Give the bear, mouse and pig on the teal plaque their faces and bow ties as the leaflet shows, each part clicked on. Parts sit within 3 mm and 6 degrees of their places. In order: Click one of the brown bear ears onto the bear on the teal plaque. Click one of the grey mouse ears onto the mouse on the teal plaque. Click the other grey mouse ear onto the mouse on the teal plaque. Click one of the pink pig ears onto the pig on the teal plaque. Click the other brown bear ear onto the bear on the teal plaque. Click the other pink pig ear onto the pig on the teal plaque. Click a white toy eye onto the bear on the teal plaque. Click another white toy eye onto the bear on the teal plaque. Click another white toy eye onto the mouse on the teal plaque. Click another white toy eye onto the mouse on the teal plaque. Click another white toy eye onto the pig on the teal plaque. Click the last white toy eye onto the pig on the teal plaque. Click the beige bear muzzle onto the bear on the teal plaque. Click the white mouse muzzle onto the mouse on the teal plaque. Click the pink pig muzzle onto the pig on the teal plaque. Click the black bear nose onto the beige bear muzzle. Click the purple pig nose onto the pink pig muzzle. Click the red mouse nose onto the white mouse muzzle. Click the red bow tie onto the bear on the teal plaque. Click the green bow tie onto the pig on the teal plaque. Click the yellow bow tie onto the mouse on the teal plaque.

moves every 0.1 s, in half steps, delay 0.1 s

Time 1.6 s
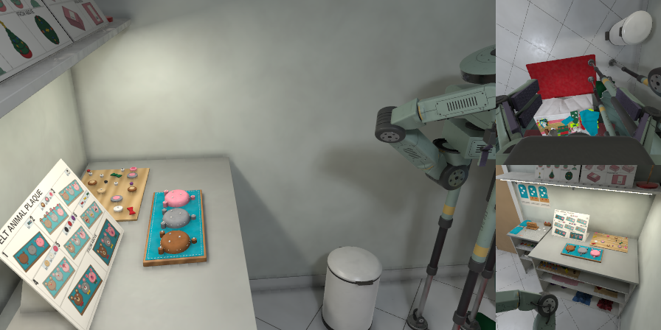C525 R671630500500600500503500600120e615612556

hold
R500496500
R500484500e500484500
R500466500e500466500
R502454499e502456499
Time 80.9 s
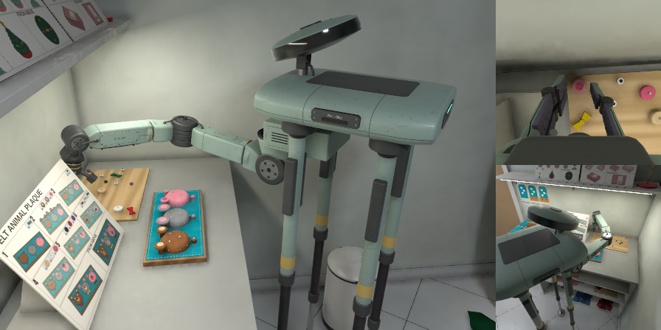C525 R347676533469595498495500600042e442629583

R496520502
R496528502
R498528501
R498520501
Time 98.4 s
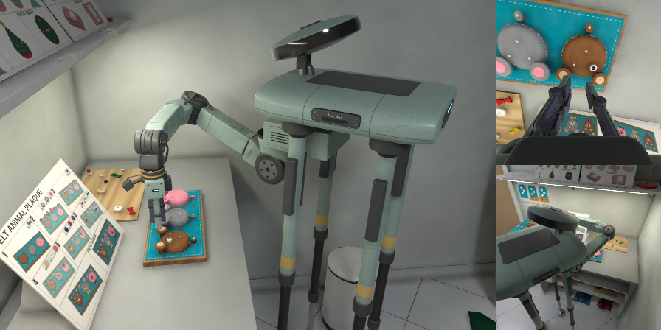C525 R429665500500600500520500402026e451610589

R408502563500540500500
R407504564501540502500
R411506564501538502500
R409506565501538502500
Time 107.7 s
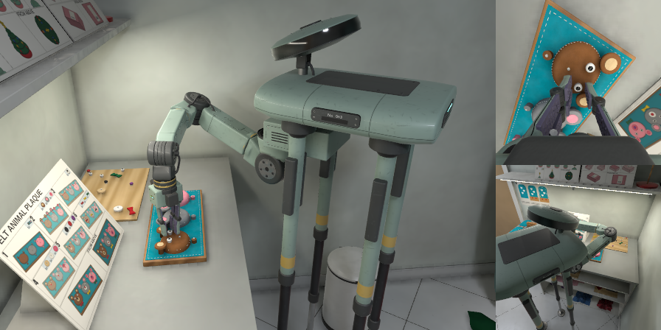C525 R441675501500600500420500440023e452610590

R485456528500500500503
R468452554
R457464575e538510555
R447482591e541522560
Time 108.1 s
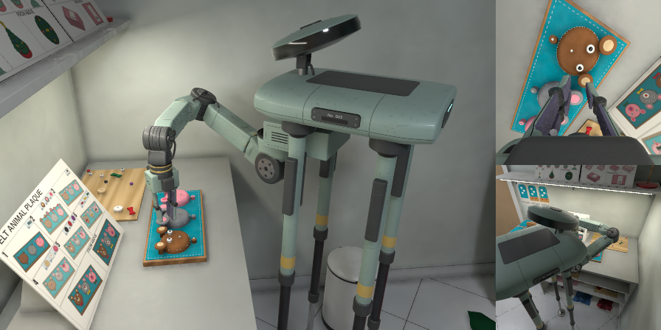C525 R436666509500600500420500440026e456608595

R444496595e540528558
R441500598
R443502597
R443504597
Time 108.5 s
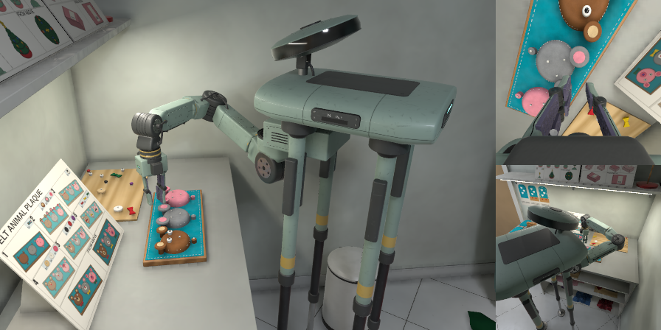C525 R424665529500600499420500440026e465614608

R443506597
R443506597
R443504597
R443504597
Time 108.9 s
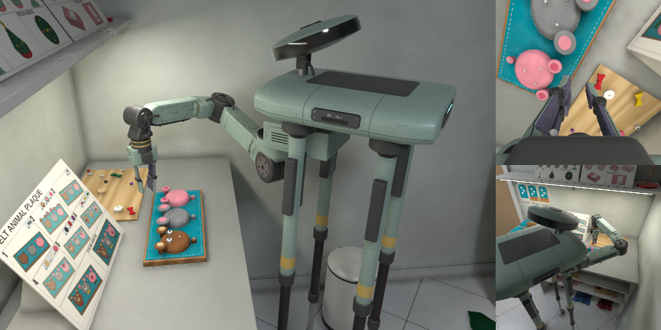C525 R412666551500600499420500440026e472618615

R443506597e514518515
R443506597e504518509
R443504597
R442504595
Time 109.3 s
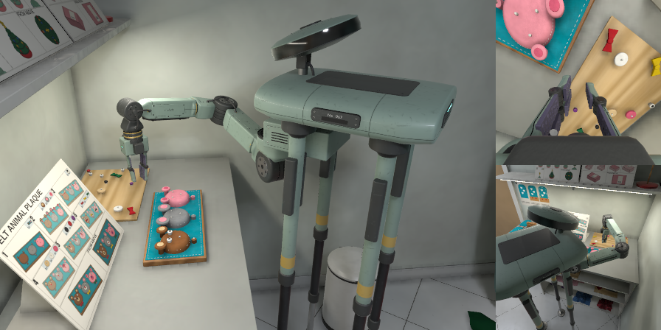C525 R400667572501600499420500440026e475621618

R442504595
R442504595
R440504596
R440506596
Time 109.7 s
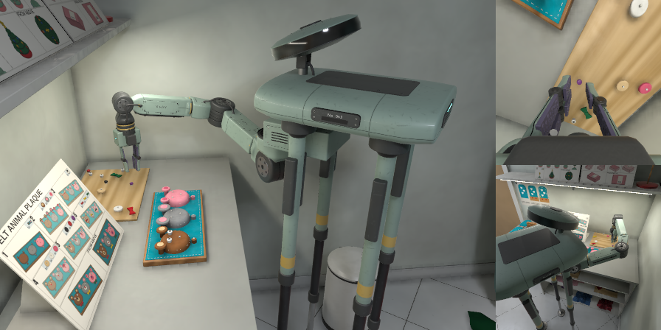C525 R387667593501600499420500440026e473623617

R442510595
R444516595
R446526585
R452536575
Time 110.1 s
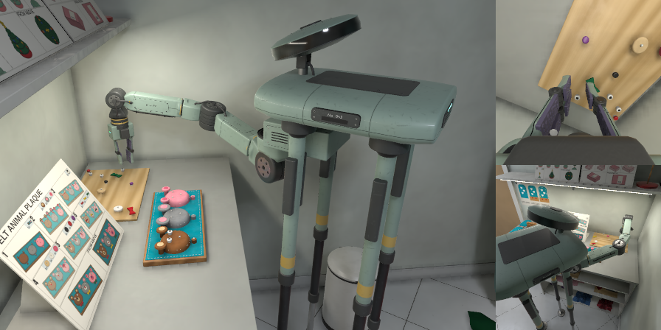C525 R376670614501600499420500440026e465625612

R468536547
R484530521
R492518506
hold
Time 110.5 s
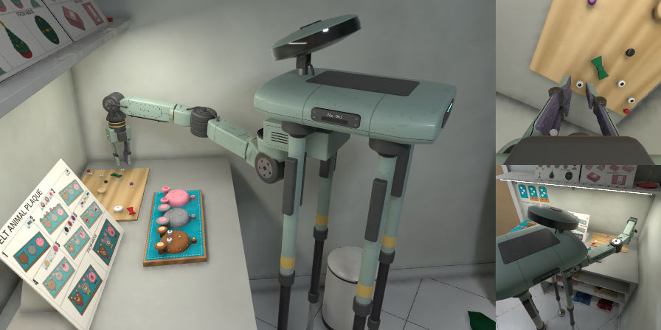C525 R370677623501600499420500440026e457628605

hold
hold
R499510498
R499520498
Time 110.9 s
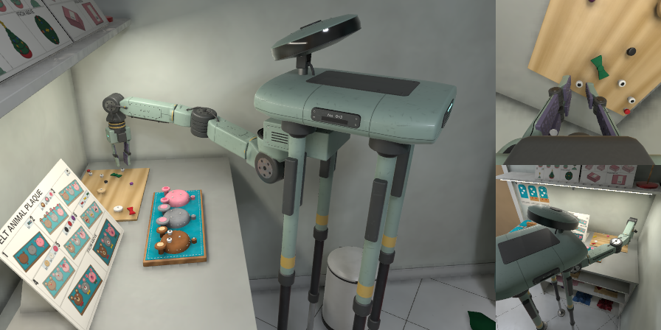C525 R370678623500600500420500440026e458629605

R497526499
R497526499
R498522496
R499514498
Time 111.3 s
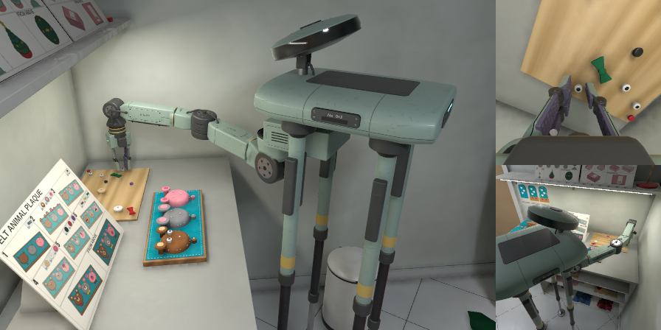C525 R369684623500600500420500440026e458632606

R500506500
hold
hold
R500500500500500500481
hold
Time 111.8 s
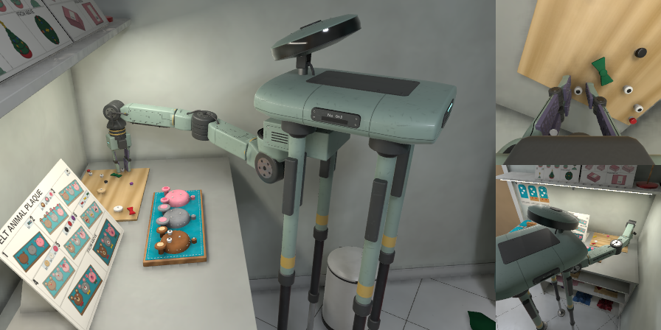C525 R369684623500600500420500440026e458632606

hold
hold
hold
hold
